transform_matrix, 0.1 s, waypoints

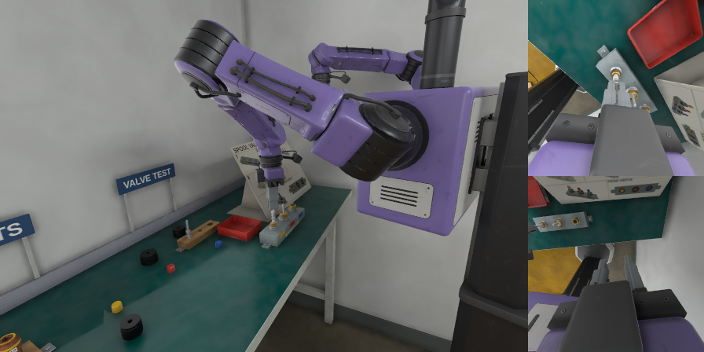R 460 -180 348, 0 0 -100, 39 -92 0, 31. L 411 136 116, 0 0 -100, 87 -50 0, 6. Base. Camera -121 651 419, 71 -65 -27, -68 -73 -5
right matrix: 0.922 0.388 0.004 0.460 0.388 -0.922 0.001 -0.180 0.004 0.001 -1.000 0.348; gripper: 0.031
left matrix: 0.495 0.869 0.001 0.411 0.869 -0.495 -0.003 0.136 -0.002 0.003 -1.000 0.116; gripper: 0.006
base: 0.000 0.000 0.000

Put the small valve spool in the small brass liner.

right matrix: 0.922 0.388 0.004 0.460 0.388 -0.922 0.001 -0.181 0.004 0.001 -1.000 0.348
left matrix: 0.502 0.865 -0.002 0.411 0.865 -0.502 -0.003 0.136 -0.003 -0.001 -1.000 0.107; gripper: 0.000
base: 0.000 0.000 -0.001
